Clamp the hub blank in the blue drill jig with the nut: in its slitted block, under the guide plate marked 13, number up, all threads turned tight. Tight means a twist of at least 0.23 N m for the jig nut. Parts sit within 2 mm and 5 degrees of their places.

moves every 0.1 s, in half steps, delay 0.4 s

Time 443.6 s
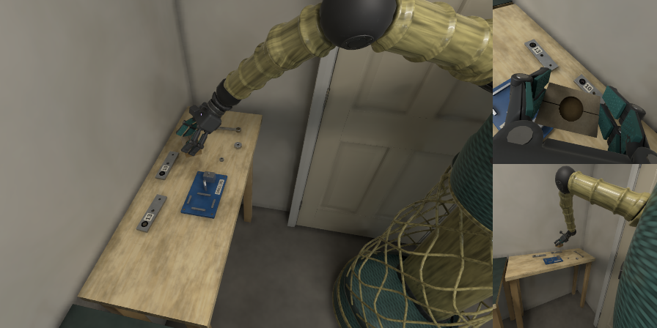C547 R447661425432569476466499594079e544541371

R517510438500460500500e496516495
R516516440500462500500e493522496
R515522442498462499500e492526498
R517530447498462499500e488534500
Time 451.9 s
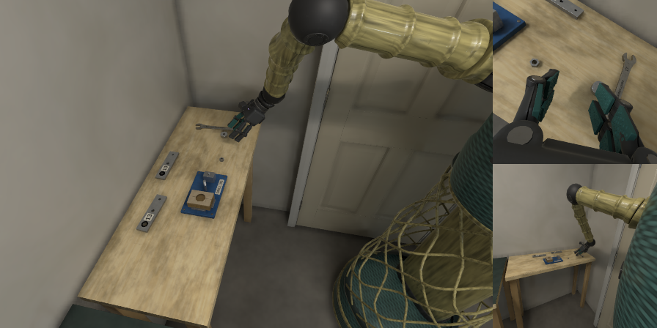C547 R487687470434575494492500600058e535551397

hold
hold
hold
hold
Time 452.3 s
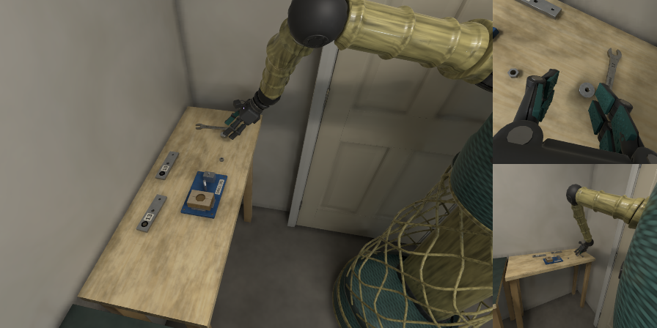C547 R483687474434575504506500600058e535551397

R500500500
R496498502500500500486
R491496508
R483494518500502500500
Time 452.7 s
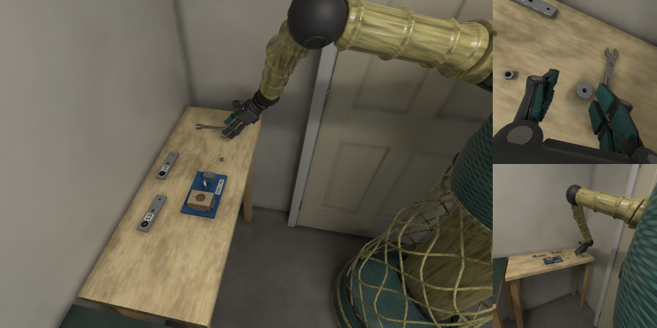C547 R482688475433574505508500600058e534552397

R477494528
R477498528500502500500
R483502520
R491504508500502500500
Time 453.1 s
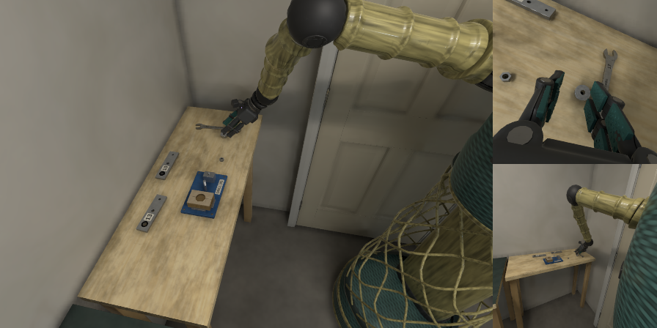C547 R481687476433574505508500600044e534552398

hold
R501498498
hold
hold
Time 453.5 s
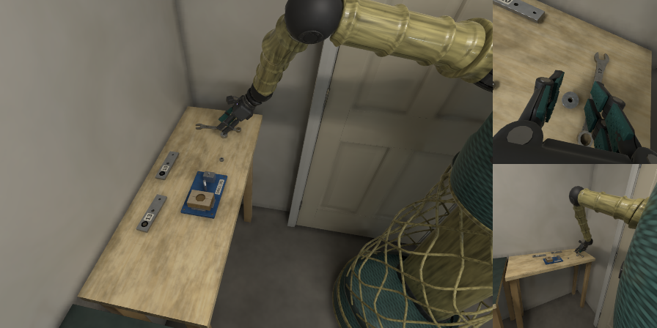C547 R476687481434575506509500600044e534552403

R492506502
R483514502e495522501
R483524502
R491530499499500502500
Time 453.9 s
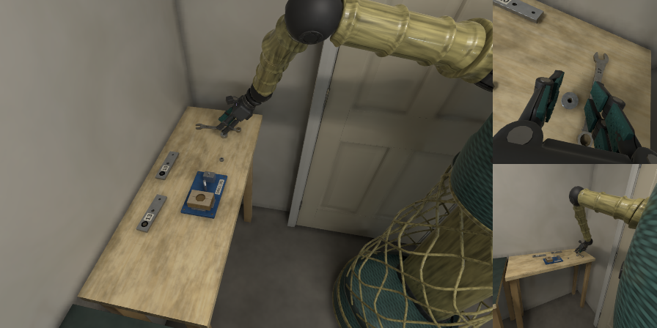C547 R476687481434575506510500600044e534552403

R497526501
R500516500
R501508498
hold
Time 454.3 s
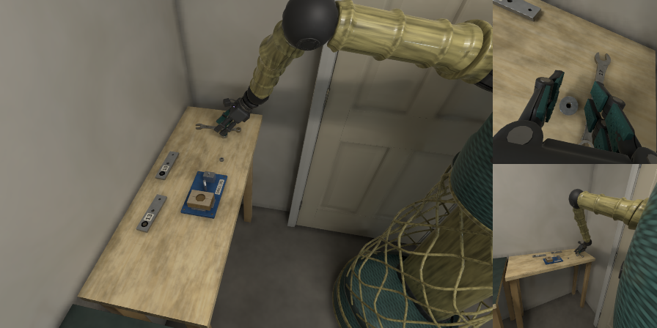C547 R473692482434575506510500600044e533556404

hold
R501498498500500500476
hold
hold
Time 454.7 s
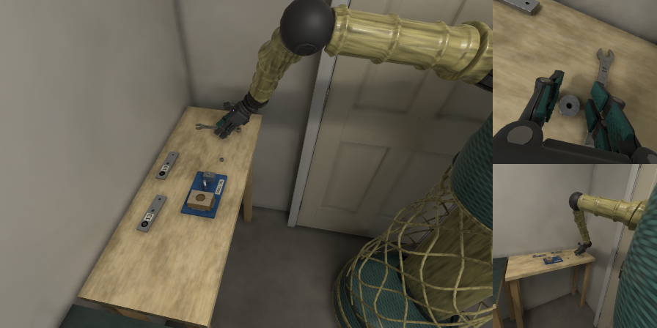C547 R472695482433574506510501600044e532560405

hold
hold
hold
hold
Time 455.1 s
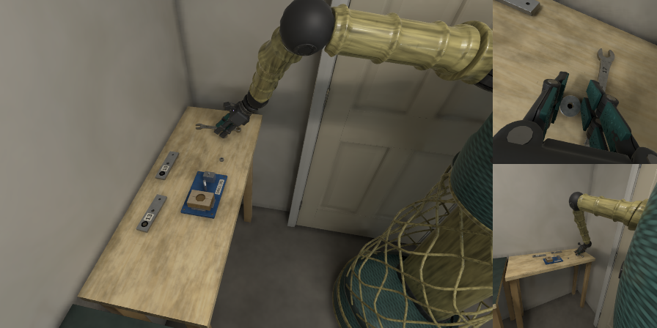C547 R472695482433574506510501600031e532559405

hold
R501498498
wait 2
R501484498
R502466497
R500442488500496500500e512454484
R497422473500492500500
R492422447501486498500
R487432423500482500500e523440453
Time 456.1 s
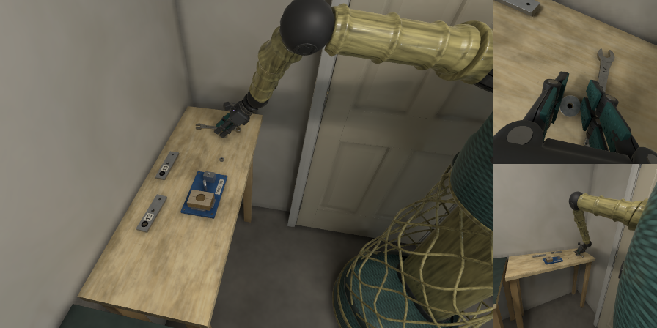C547 R472695482433574506510501600030e532558405

R483454405500480500500e521460440
R481472397500478500500e519472444
R482486392500478500500e516484445
R483494393500478500500e515490446
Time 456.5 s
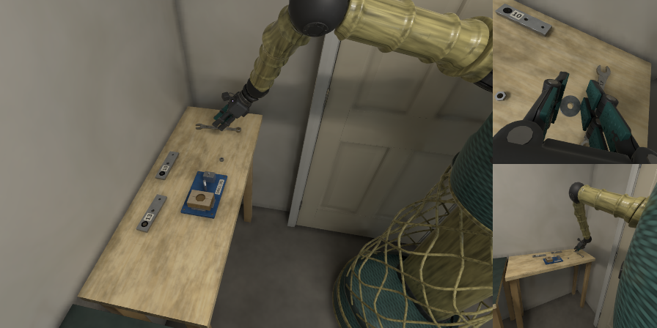C547 R471679476433574502504500600030e536546400

R484498391500478500500e515496446
R483498390500478500500e514498448
R483498390498478499500e515498451
R483500393500480500500e516498452
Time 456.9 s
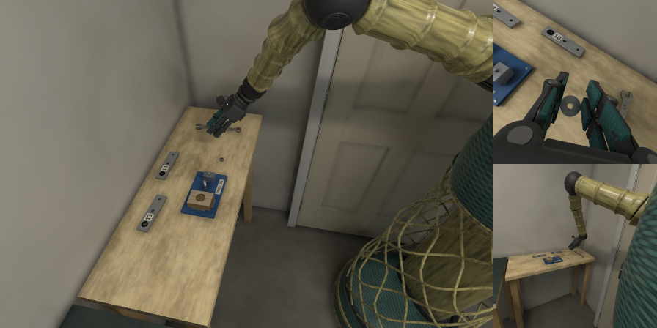C547 R468672454433574492488500599030e540539387

R483500393499480502500e515502453
R482500392499478502500e515502453
R483506393500478500500e511492481
R482512395498478499500e506486501
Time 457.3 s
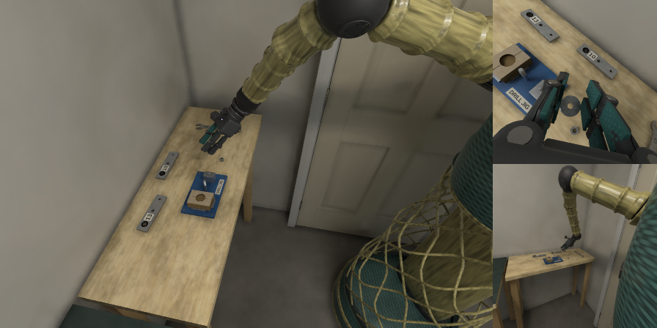C547 R465672433435574483474500597030e544538375

R484520408498482499500e501502494
R487532423500488500500e498524480
R492538449500494500500e495530485
R498534476e489518512
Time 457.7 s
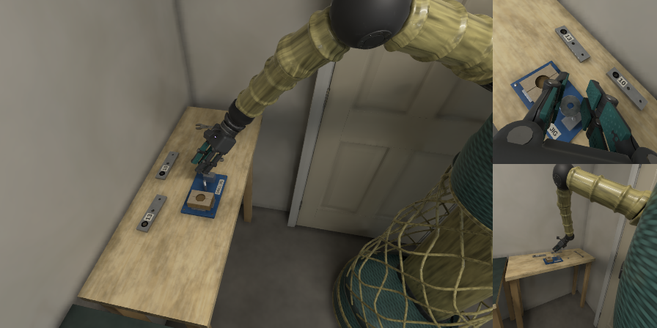C547 R460673406439574472457499590030e547538367

R501528494499498502500e486506529
R501518503e488502528
Re494498518
R501500498
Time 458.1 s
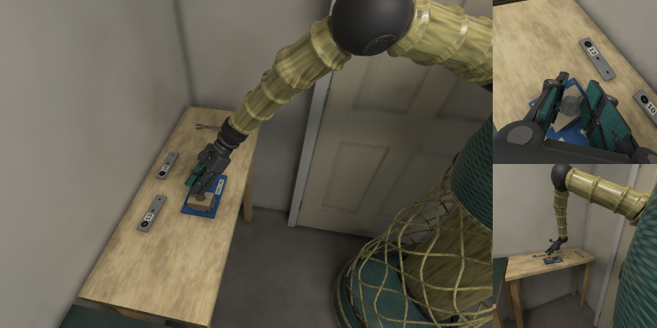C547 R458678390443574466449500586030e547541364

hold
hold
hold
hold
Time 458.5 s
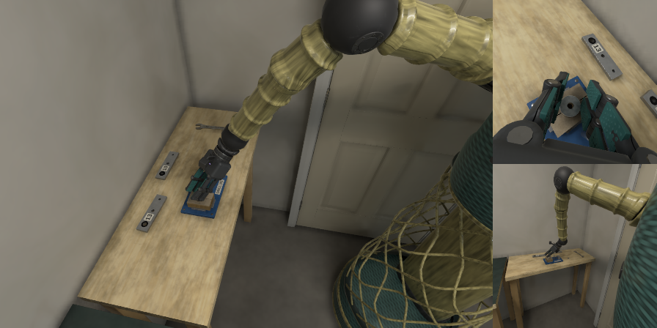C547 R457684389442574465448500585030e545542369

R500500500
hold
R502500501
hold
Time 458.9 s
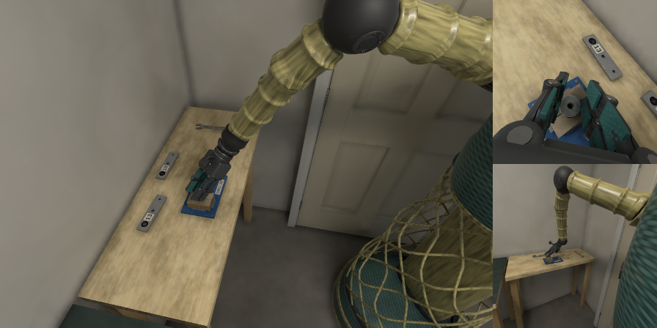C547 R458684389442574465448500585030e545542369

hold
hold
R498500499503500495500
R496502500509500484500
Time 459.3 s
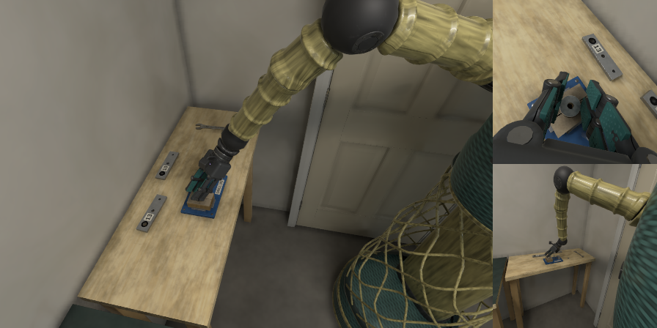C547 R458684389442574465448500585030e544542369

R494502499510500483500
R494502499507500488500
R498506499504500493500
R499506497
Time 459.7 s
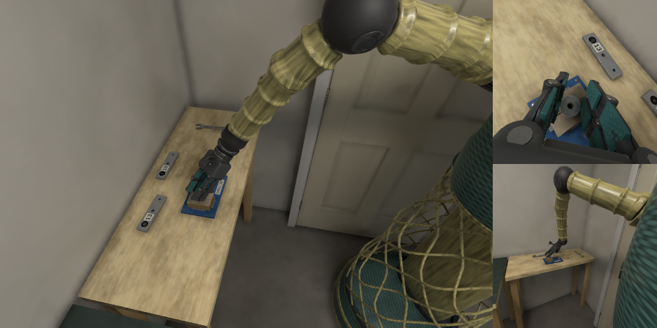C547 R458684389444575466448500585030e544542369

R502506497499500502500
R503506499495500509500
R505506503492500514500
R505504503489500515500
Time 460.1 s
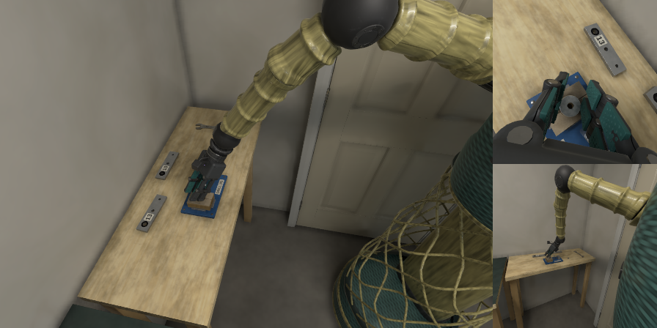C547 R456685389451582470448500585030e544540371

R503506502493500512500
R502508501
R501500498500500500500
hold
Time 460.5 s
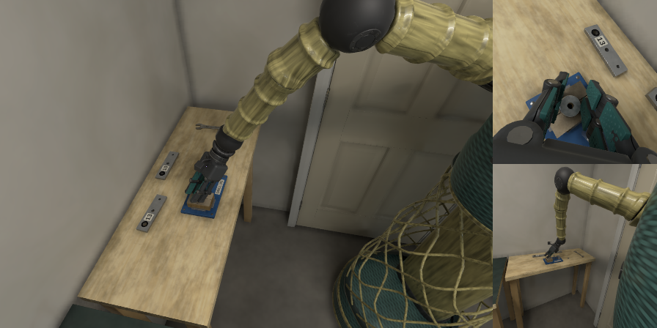C547 R457687389448579468448500585030e544542371

hold
hold
hold
hold
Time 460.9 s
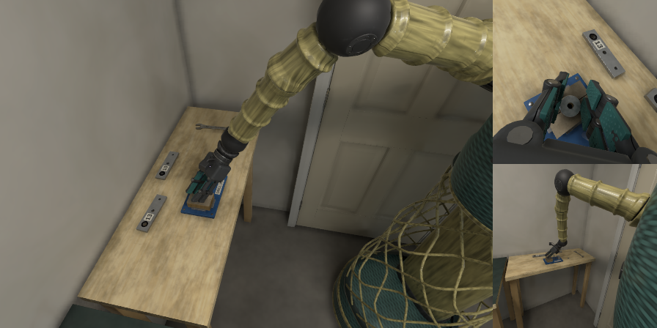C547 R457687389443574465448500585030e543544371

R500498500500500500514
R501498498499500502500
hold
hold
R500500500
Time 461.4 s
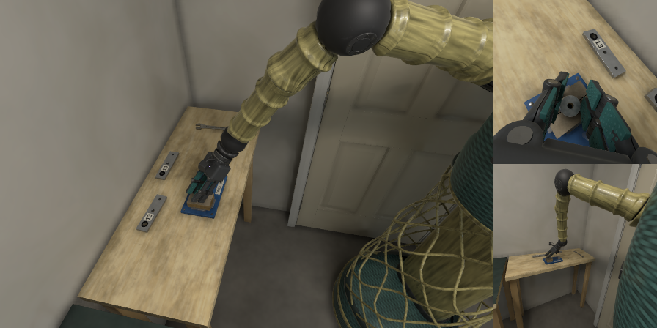C547 R457687389443575465448500585030e543543371

R500490500
R500478500
R485466498500492500500
R465464496497480501521e494490531
R447472495496472502500e483510541
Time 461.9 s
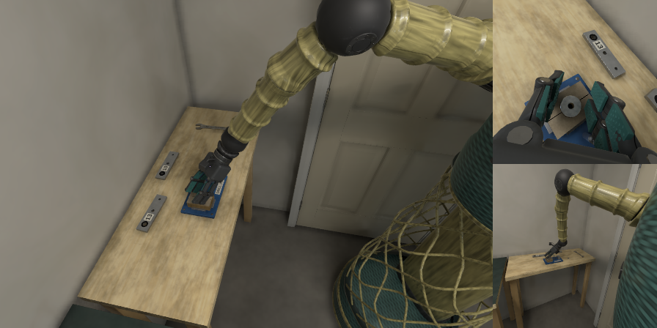C547 R457687389443574465448500585045e543543371

R439488497495468504500e476528549
R436498495495464504500e472546548
R437502493495464504500e471556546
R437508493495464504500e470568547
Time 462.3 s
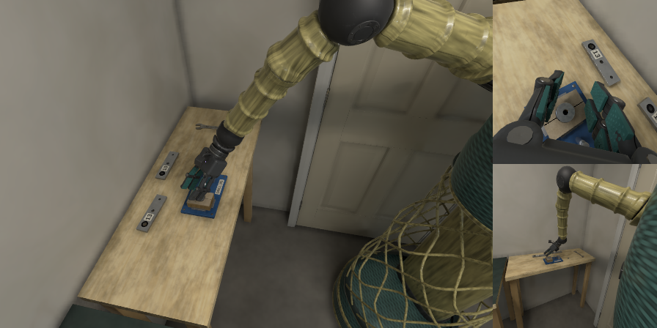C547 R454681389445573460442501582045e543540375

R439514494494464506500e473578547
R440520495494466506500e475590543
R442524496494466506500e476602549
R449526496495470504500e481604549
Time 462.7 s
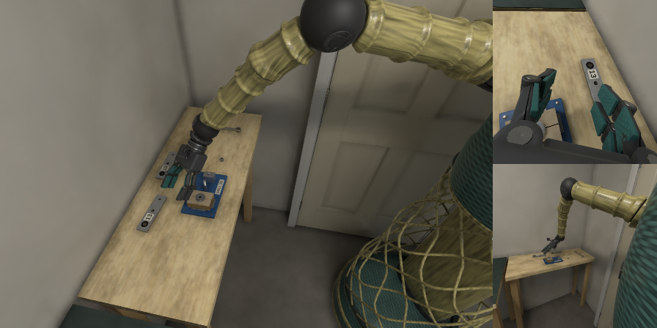C547 R442680387454571447425501566066e537549384

R457526498495476504500e489598547
R467520497495484504500e493582535
R476514498498492503500
R486508496
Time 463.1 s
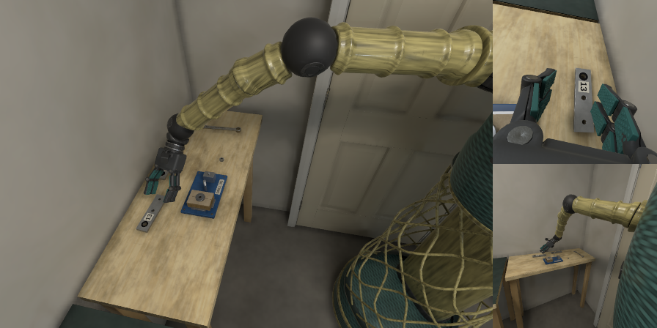C547 R427684386471568432409501540066e532569394

hold
hold
hold
hold
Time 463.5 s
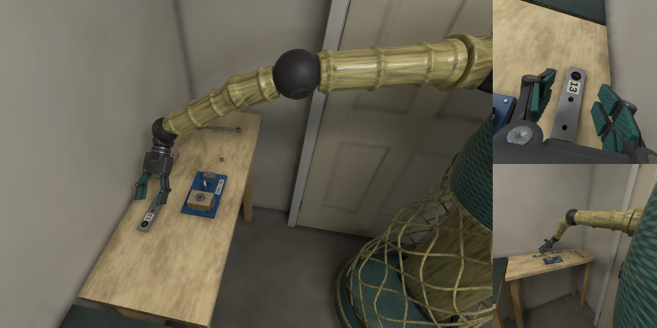C547 R419689385480566428404500527066e530587402

hold
hold
R502498497
hold
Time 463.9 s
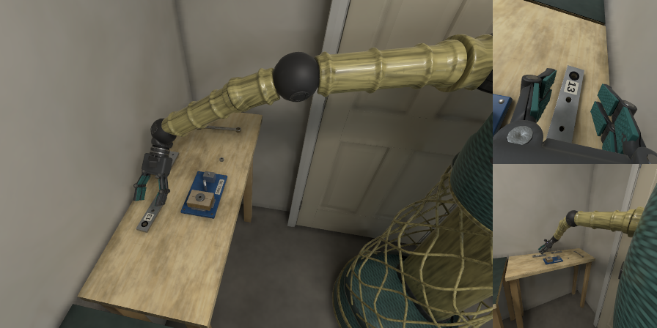C547 R418689385479566427404500528066e530588403

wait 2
R498506487
R496514479
R497526477498500499500
R497530485
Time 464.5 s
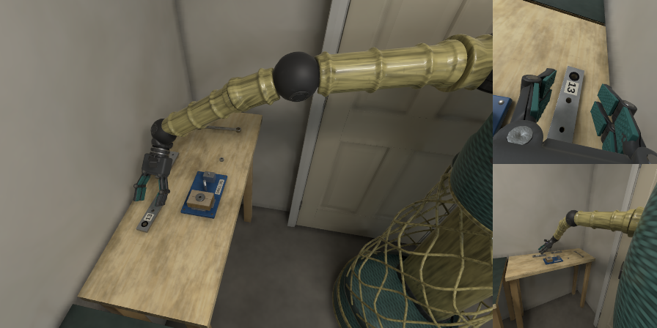C547 R418689385479566427404500528066e530588402

R500528493
R501518498500500500500
R500508500
hold
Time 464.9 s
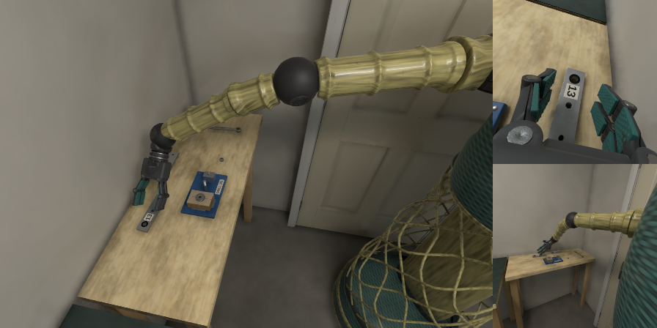C547 R418691382479565427404500528066e530592402

hold
R500498500500500500462
hold
hold
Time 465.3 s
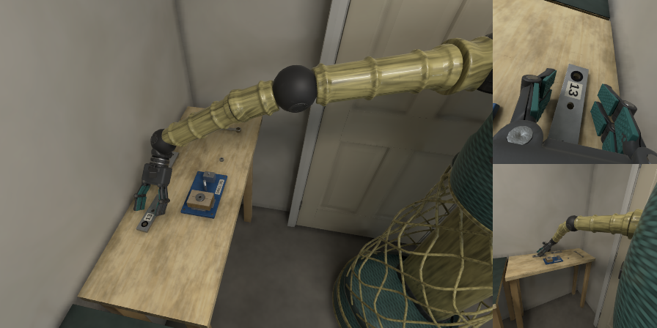C547 R417697380480565427404501527066e530597403

hold
hold
hold
hold
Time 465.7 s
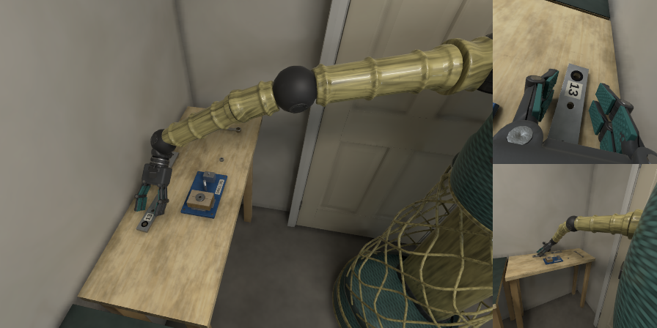C547 R417697380480565427404501527060e530597403

hold
R501486498
R503470499
R504442500
R512420503500498500500e500422477
R529410510500496500500
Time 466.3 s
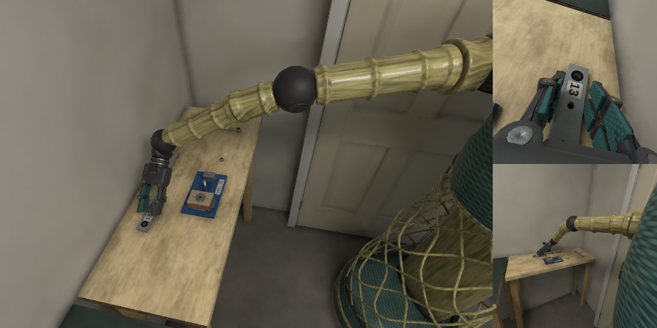C547 R417697381480565427404501527039e530597403

R547414518
R566430529500496500500
R580450537501494498500e514404487
R589472542501494498500e514424492
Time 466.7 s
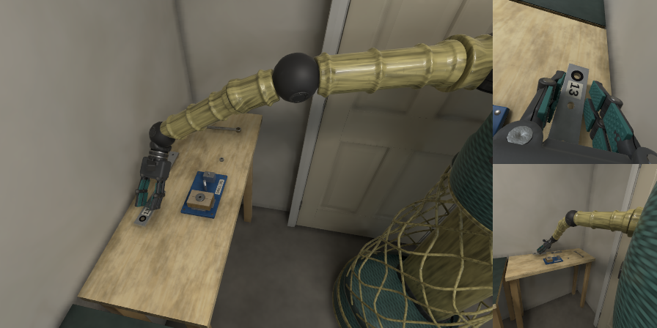C547 R418689381479565427404501528039e530585400

R592486542501494498500e512438500
R593496543499494497500e513446505
R592502542498494499500e509460508
R584510539500496500500
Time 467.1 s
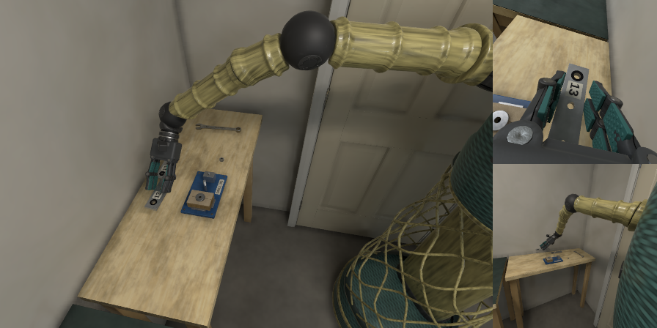C547 R429673386480565427403500526039e532562397

R569518533
R544522521
R522526510
R509522505501498498500e493520500
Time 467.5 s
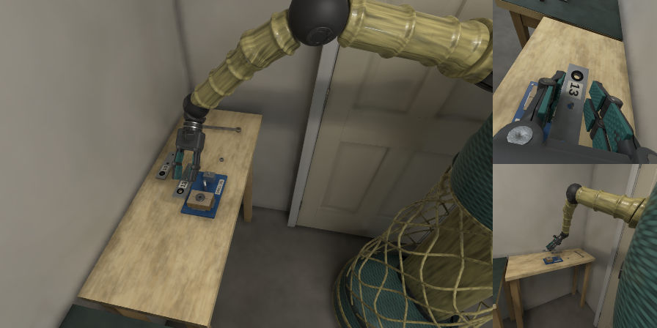C547 R449671396483565426403500523039e535550397

R503516502e495518497
hold
hold
hold
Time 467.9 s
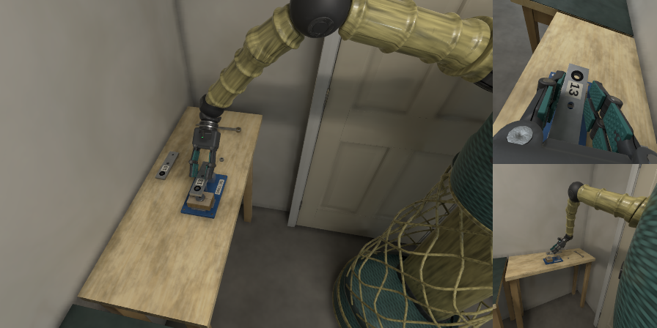C547 R461676402484565426402500521039e535548400

hold
R501498498
R503500499499500502500
R502502501
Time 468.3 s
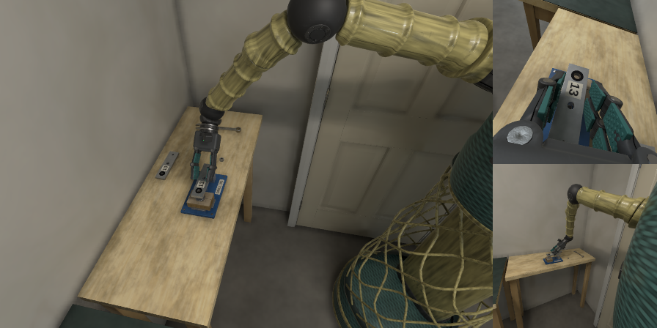C547 R462679402485566426402501521039e535550399

R502504501
R500506500
R500508500
R503508499
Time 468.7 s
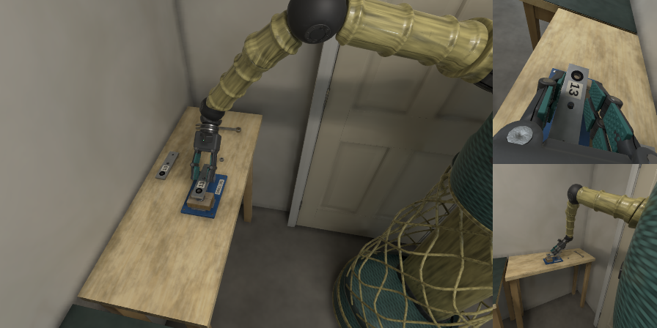C547 R462679402484565426402500521039e535550399

R503508499
R502508501
R502508501
R503508499
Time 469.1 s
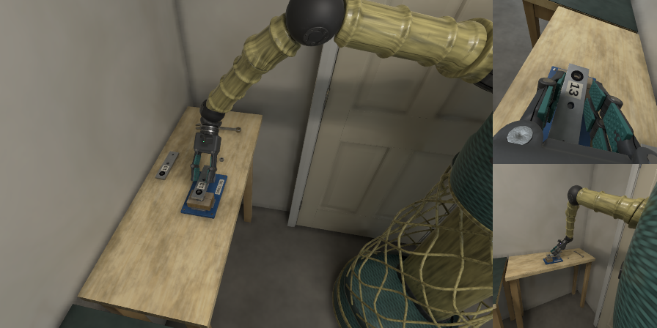C547 R461681402485565426402500521039e534552400

R501508498
R500506500
R502506501
R503506499e497512494
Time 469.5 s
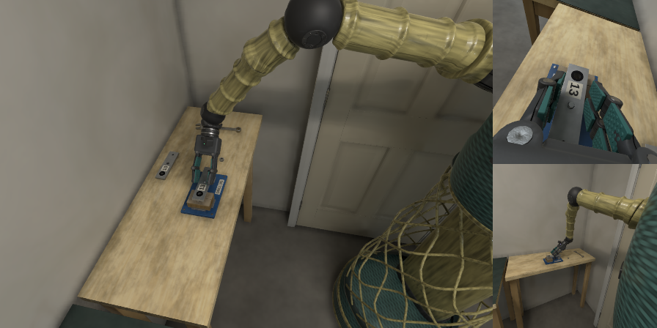C547 R462684402485565426402500521039e534554401

R502496501500500500500e500500500
R501496498e499496509
Re501496503
hold
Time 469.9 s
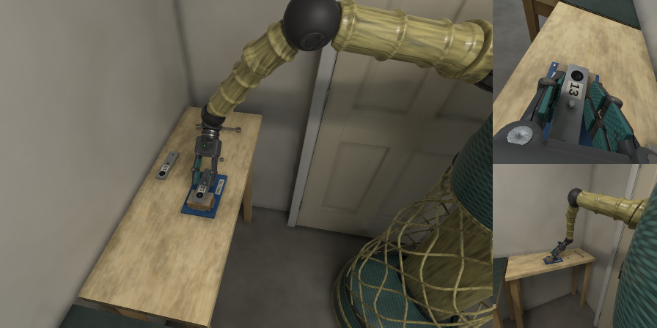C547 R462686402484565426402500521039e533555401

hold
hold
R502496501500500500512
R503498499
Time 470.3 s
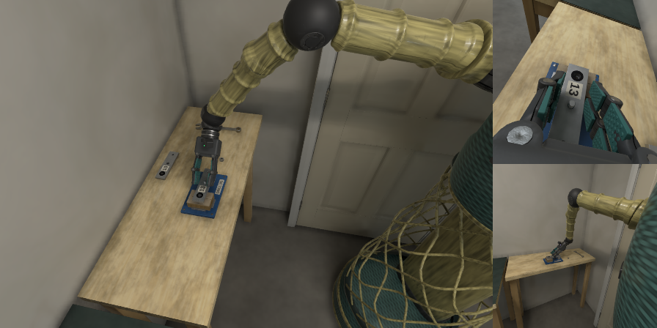C547 R462686402485565426402500521039e533555402

hold
R501500498
hold
R500492500
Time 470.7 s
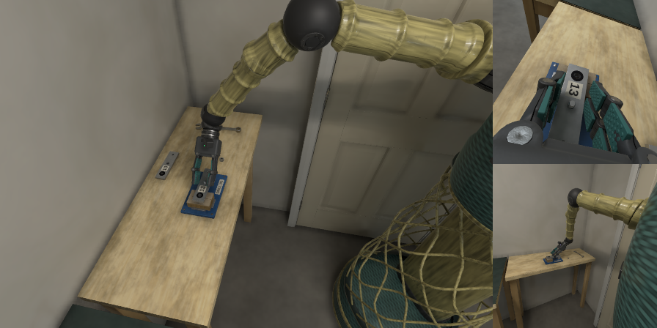C547 R462685402485565426402500521045e533555401

R502480501
R507466516500504500500
R515458539499512502491
R523464564497520501500e511456532
